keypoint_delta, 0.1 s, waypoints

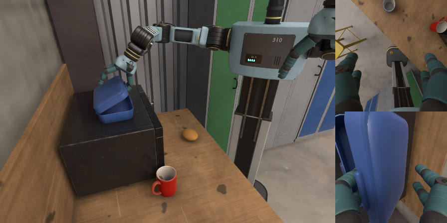R -228 295 734, -58 79 -18, -75 -61 -24, 84, tips 19 -50 131, 19 50 131, -19 50 131, -19 -50 131. L 329 153 421, 0 100 0, -88 0 47, 112, tips 19 66 131, 19 -66 131, -19 -66 131, -19 66 131. Camera 675, -1 49 87, 100 3 0

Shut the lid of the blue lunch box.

R518512506523507507506516501t500500500i500501500m500501500r500500500 L500500500
